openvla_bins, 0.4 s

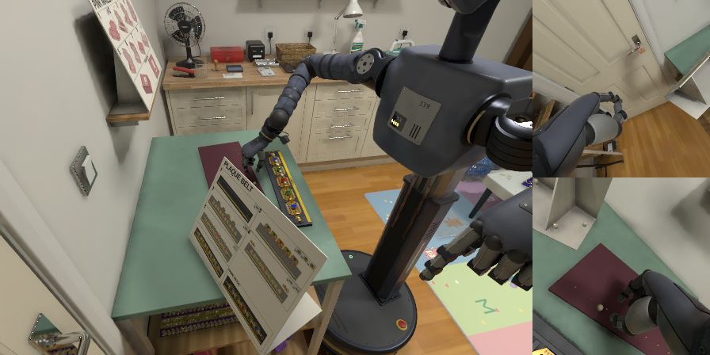R -52 -28 1078, -3 78 62, -93 21 -31, 11, tips 15 28 125, 15 66 126, 6 43 74, -10 40 66, -22 39 60. L 266 117 356, -3 79 62, 93 -21 31, 0, tips 33 -78 94, 28 -110 121, 5 -40 64, -10 -38 59, -22 -37 55. Base. Camera 718, 3 -78 -62

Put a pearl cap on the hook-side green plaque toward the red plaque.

130 153 134 128 128 128 31 128 128 128 128 128 128 128 128 128 128 128 128 128 128 128 128 128 128 128 128 128 0 128 128 128 128 128 128 128 128 128 128 128 128 128 128 128 128 128 128
